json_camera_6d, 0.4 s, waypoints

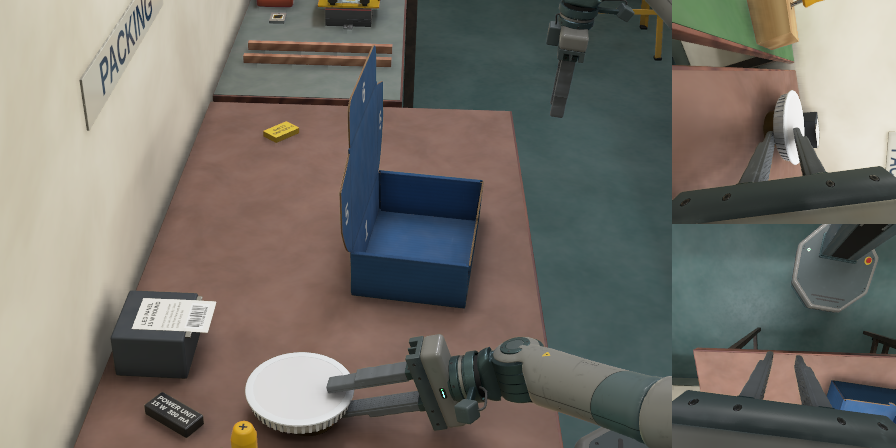R 422 -227 1980, -8 83 55, -19 53 -82, 40. L 9 243 1464, -92 19 34, -34 -83 -45, 35. Base. Camera 1041, 0 -84 -54
{"right": {"position": [0.422, -0.227, 1.980], "rotation": [0.979, 0.167, -0.115, -0.188, 0.534, -0.825], "gripper": 0.040}, "left": {"position": [0.009, 0.243, 1.464], "rotation": [-0.192, 0.530, -0.826, -0.339, -0.825, -0.451], "gripper": 0.035}, "base": [0.000, 0.000, 0.000]}

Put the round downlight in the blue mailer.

{"right": {"position": [0.421, -0.227, 1.980], "rotation": [0.979, 0.167, -0.115, -0.188, 0.533, -0.825], "gripper": 0.040}, "left": {"position": [0.007, 0.226, 1.454], "rotation": [-0.188, 0.530, -0.827, -0.339, -0.825, -0.452], "gripper": 0.030}, "base": [0.000, 0.000, -0.001]}
